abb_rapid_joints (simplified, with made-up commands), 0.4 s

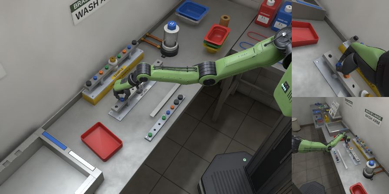R joints 47 12 49 -60 13, 718 -300 79, 0 0 -100, 95 -33 0, 4, tips 15 33 124, 16 60 125, 7 45 63, -10 43 56. Torso joints 776. Base. Camera 736 567 1183, -10 -61 -79, -99 14 1
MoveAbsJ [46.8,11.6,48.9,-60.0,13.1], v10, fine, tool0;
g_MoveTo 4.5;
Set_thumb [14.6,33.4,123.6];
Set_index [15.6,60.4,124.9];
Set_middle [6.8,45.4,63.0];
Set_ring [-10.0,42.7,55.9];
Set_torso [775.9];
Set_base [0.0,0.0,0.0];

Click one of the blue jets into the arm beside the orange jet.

MoveAbsJ [46.9,11.6,48.7,-60.0,13.1], v10, fine, tool0;
g_MoveTo 7.2;
Set_thumb [14.7,30.8,123.8];
Set_index [15.5,62.8,125.1];
Set_middle [6.7,44.9,63.1];
Set_ring [-10.0,42.0,56.5];
Set_base [-0.2,0.0,0.0];
